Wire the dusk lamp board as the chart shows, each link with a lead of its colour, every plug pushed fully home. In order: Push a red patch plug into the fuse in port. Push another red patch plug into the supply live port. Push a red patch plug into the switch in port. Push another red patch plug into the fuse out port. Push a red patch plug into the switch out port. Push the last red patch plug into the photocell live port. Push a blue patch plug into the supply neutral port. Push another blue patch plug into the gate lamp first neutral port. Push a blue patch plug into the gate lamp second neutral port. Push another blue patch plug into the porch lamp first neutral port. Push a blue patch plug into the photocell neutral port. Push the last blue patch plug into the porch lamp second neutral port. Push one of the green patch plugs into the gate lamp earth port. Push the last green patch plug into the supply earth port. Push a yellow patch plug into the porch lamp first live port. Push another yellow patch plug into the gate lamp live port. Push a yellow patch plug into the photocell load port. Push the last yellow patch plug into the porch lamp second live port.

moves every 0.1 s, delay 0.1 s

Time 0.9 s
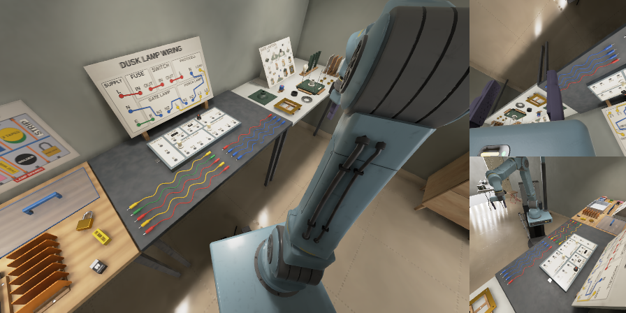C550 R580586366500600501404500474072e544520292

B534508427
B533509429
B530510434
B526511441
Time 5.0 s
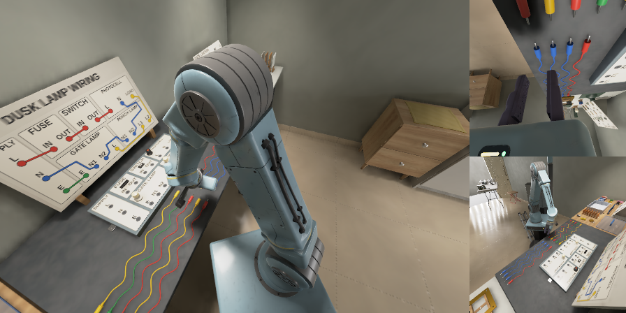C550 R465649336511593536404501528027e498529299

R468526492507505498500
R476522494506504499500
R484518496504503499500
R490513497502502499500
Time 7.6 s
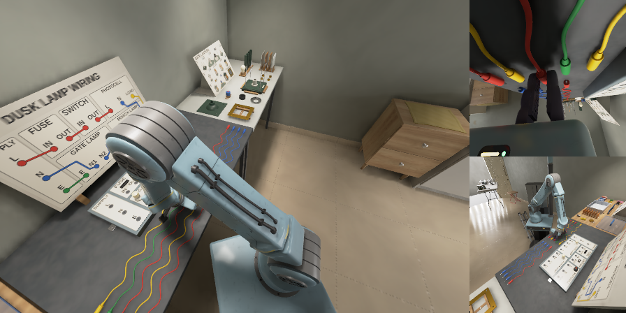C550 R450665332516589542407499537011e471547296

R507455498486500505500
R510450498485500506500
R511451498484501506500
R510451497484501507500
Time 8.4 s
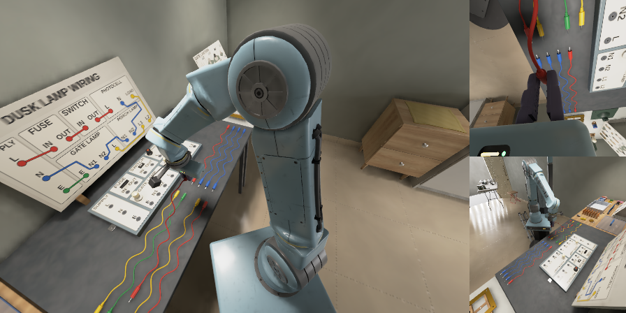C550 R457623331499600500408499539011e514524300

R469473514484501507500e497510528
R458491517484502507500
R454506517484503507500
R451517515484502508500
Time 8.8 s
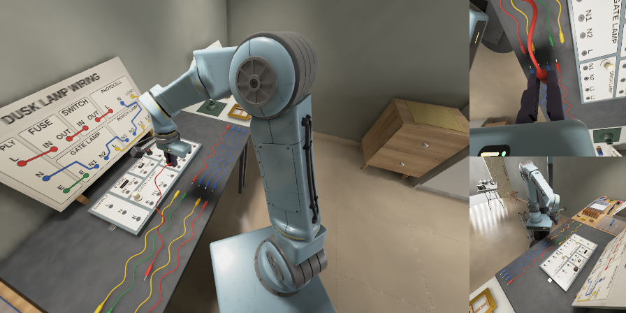C550 R443613337489596476409500542011e514527310

R453521513485502508500
R454524511485503508500
R454526508485504509500
R454528507485504509500
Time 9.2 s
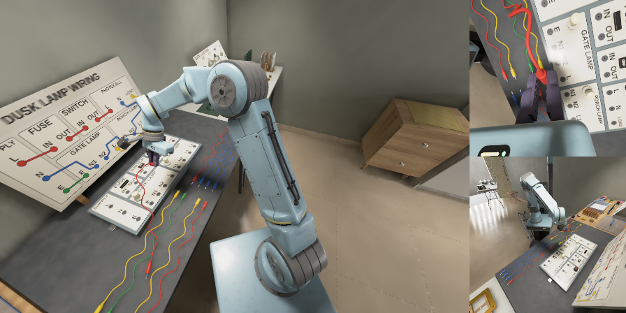C550 R422622342477586455411500545011e502543329

R456529506485503509500
R457531503485504509500
R457532500485504509500
R458533496486504509500e479555523
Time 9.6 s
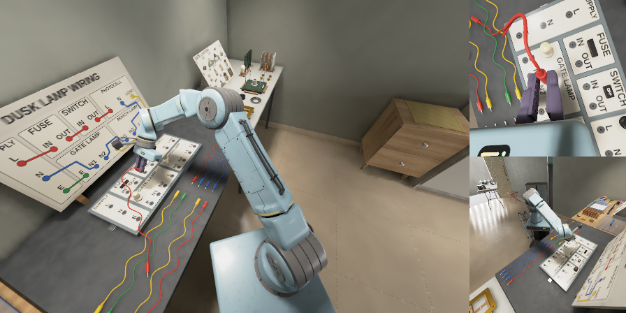C550 R403634344464570439414500550011e491563343

R460535493486505509500
R467532490487505508500
R474527487489503507500
R482520488493502505500
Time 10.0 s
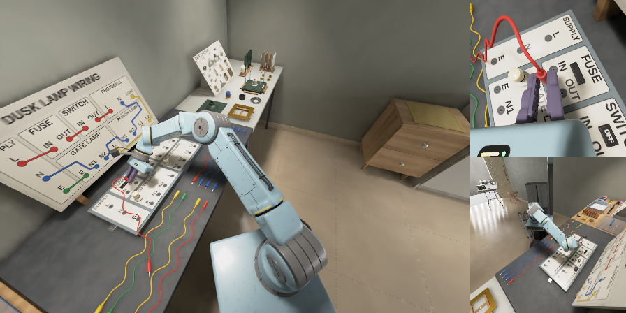C550 R388648340453552429417500555011e483586351

R488514490
R494508494499501501500
R498503497
hold
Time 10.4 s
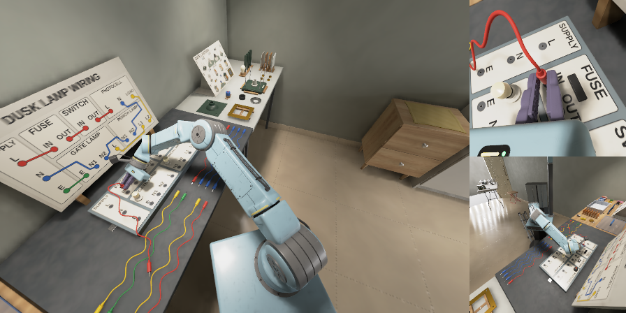C550 R383653337450546427418500557011e479594352

hold
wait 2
R500501499
R500503499500499499500
R500505499
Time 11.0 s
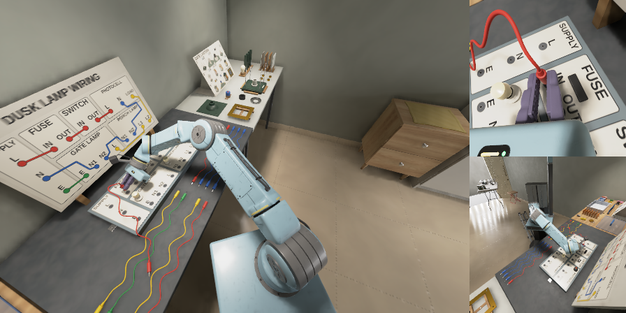C550 R383653337450546427418500557011e479594352

R499505499
R500506500
R500507500
R500505500
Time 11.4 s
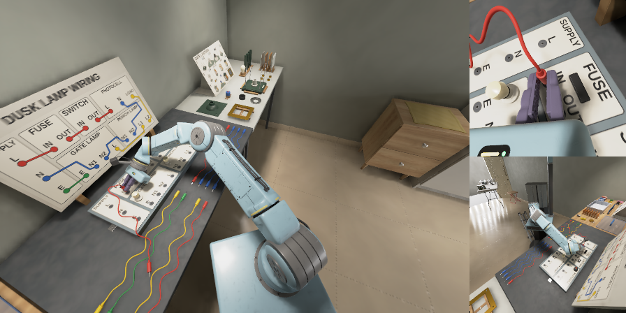C550 R383656336450547427417500556011e478596351

hold
hold
R500508500
R500513500
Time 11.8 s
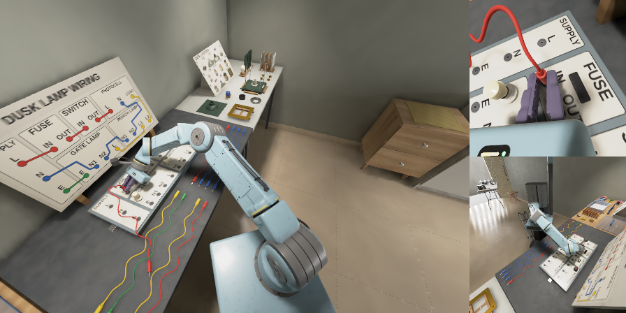C550 R383656336450546427417500556011e478596352

R500514500
R501515500
hold
hold
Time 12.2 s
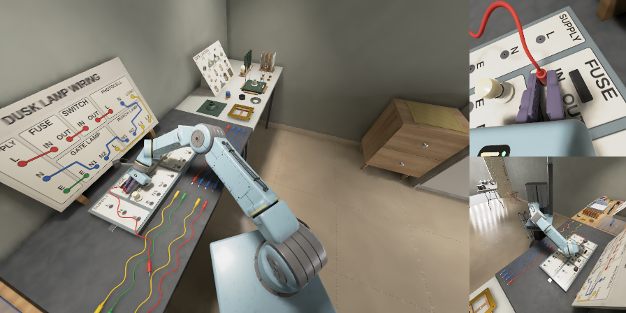C550 R383659337450545426417500556011e478599352

R500506500501500499500
R500503500500500500516
R500502500
hold
hold
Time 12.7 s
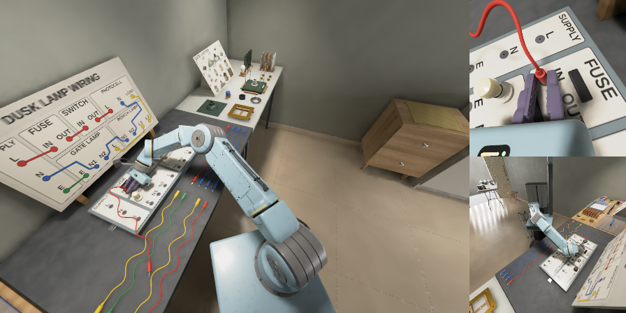C550 R383659336450544426417500556020e478599352

R500499501
R501496506
R503491511500499500500
R511482515501496499500
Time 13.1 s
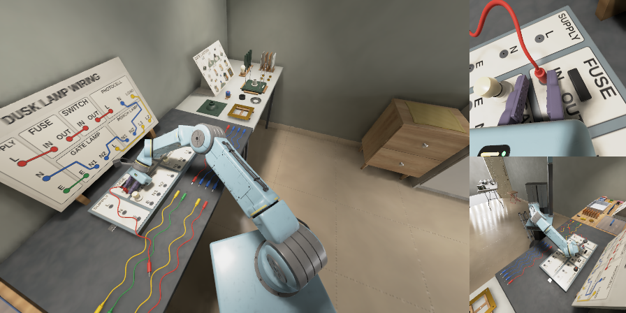C550 R383659338450545426417500556027e478599352

R520474512502492498500
R527474494503489499500
R530479474503486498500
R529484461504485498500
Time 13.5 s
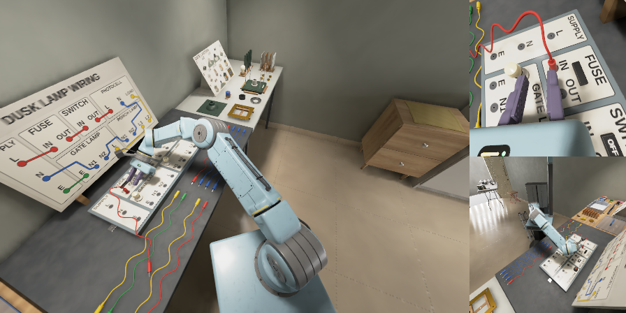C550 R391649340459548423412500547027e482591352

R526489455505485498500e508470492
R524494453505486498500e505474490
R523497452505486498500
R521499452506485499500
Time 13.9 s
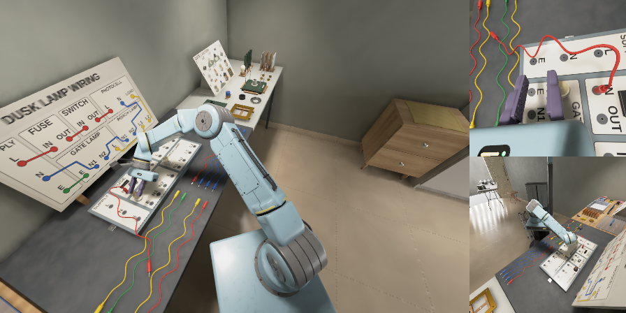C550 R403644322477554419404500527027e485577349

R520500452506485499500
R520502452506485499500
R519504452507486499500
R518506452508486500500
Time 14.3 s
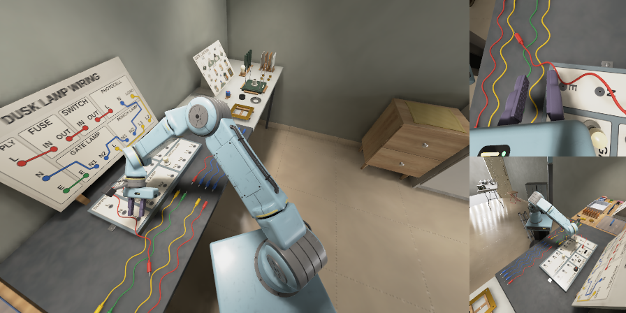C550 R412644301496562422400500505027e483568341

R518509453508486500500
R518513454508486501500e485491478
R516517458508486501500
R513521466507488501500
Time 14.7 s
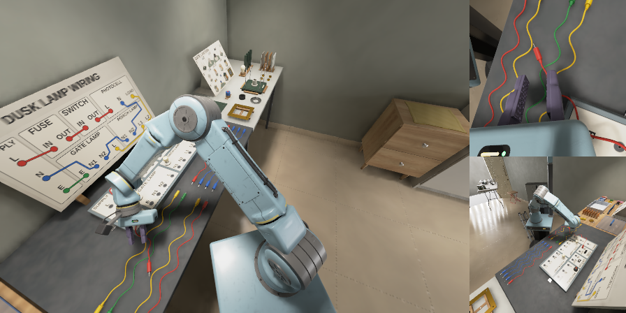C550 R421648280511571431401500484027e477561330

R509524475506490501500
R506522486505493501500
R502518494504496501500
R501510498502498501500
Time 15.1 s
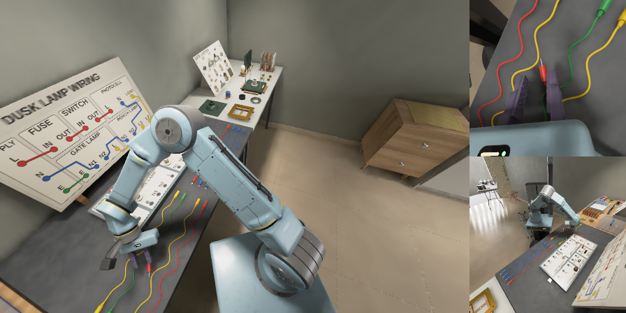C550 R425658268520578440405500469027e470562323

hold
hold
hold
R501507501500499500497
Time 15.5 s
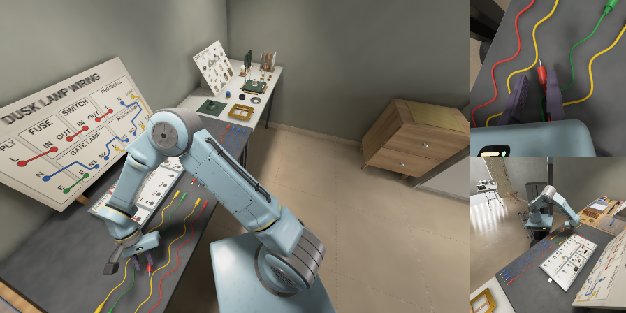C550 R425661268520579442406500467027e468563322

R502514501500499500497
R502516501500499500497
R501514501
R500510500
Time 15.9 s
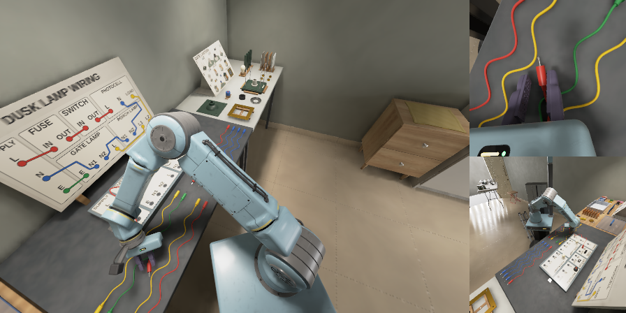C550 R426666268521579442406500466024e467566322

R500506500
R500503500
hold
hold
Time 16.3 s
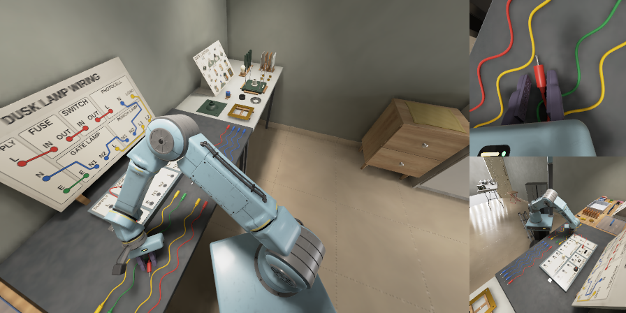C550 R426669268521579442406500466024e465569323

R500500500500500500476
hold
hold
hold
hold
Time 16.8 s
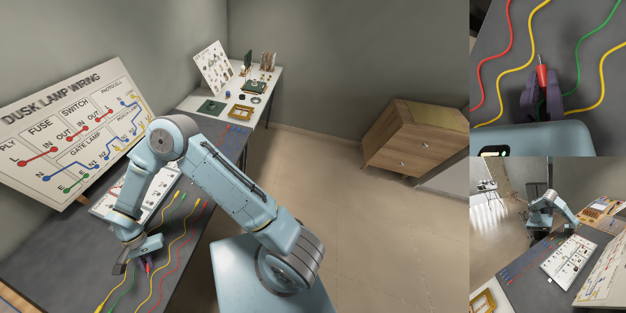C550 R426669268521579442406500466012e465569323

hold
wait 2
R500491500503501501500
R500481501507502502500
R499473501512503504500
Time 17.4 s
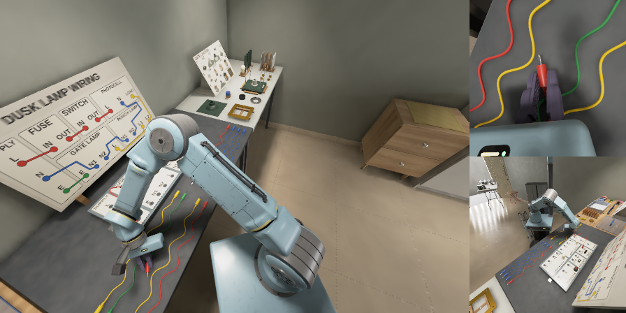C550 R426667268520580443406500466012e466567322

R496471503515504505500
R495469504517504505500
R494469507518504504500
R492469509518505504500
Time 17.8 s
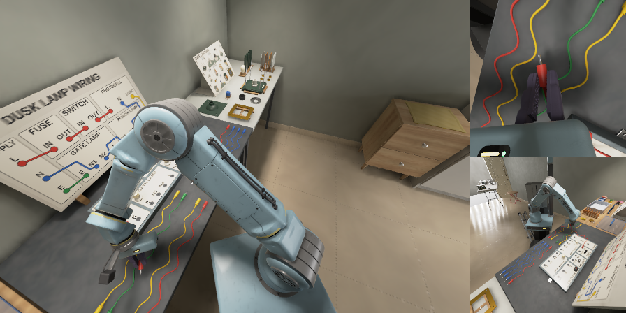C550 R425655269512591461404500471012e472550308

R490470510517505504500
R487470513518505504500
R485472515518505504500e510486473
R482474518518505504500e506492477
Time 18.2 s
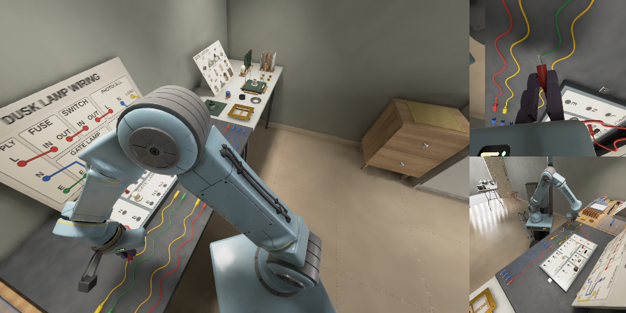C550 R420641274503599486402500479012e480538292

R480476521518505503500
R477478522518505502500
R475481524518506502500
R473485527518506502500
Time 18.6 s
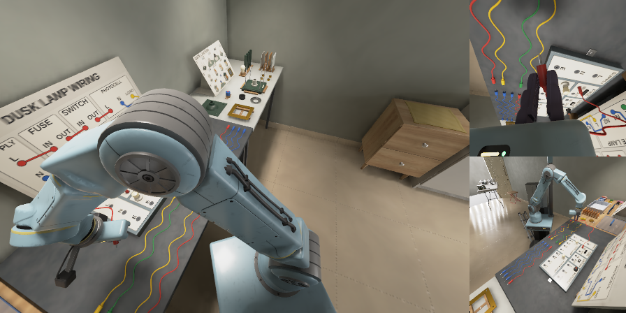C550 R412630282498599512401500486012e481535283

R471488529518506501500
R470491531518506501500
R468495532518506501500
R466501534518507500500
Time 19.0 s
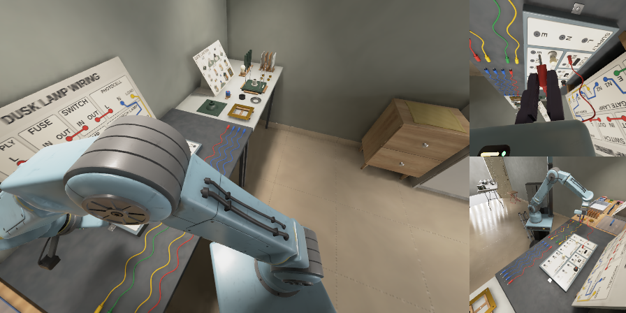C550 R399624295499592538400500496012e473541277

R464507535518507499500
R465516534517507499500
R467524533516507499500
R472535529515507498500
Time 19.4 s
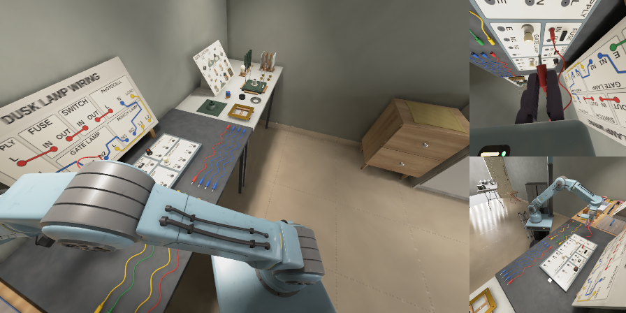C550 R384626310504579561400500507012e457557273

R479542523514507498500
R486542514512506498500
R493537507509504499500
R497531504505503499500
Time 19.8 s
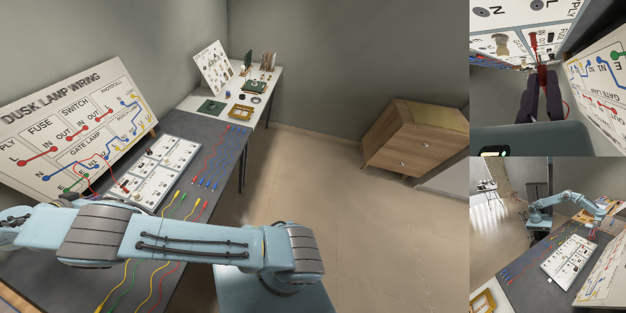C550 R374642319514565575402500518012e443581272

R499522502502502499500
R500512501
hold
hold
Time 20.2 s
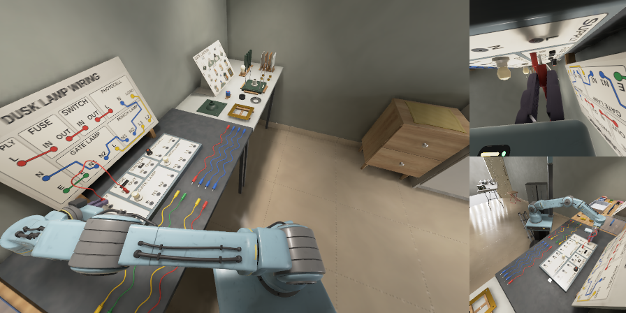C550 R373652320517561578402500521012e440591271

R500505499500499501500
R500509498
R500509498
R500507499
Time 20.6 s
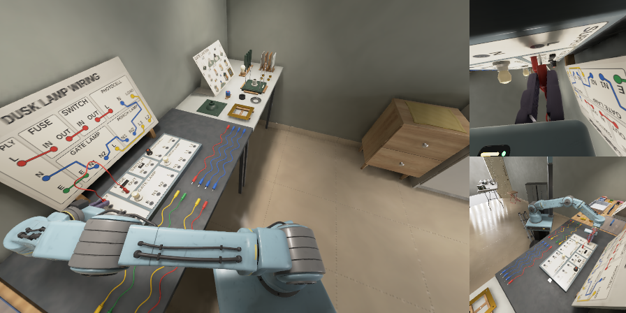C550 R373654320516561578402499520012e440591271

R500507500
R500507500
hold
R500503500
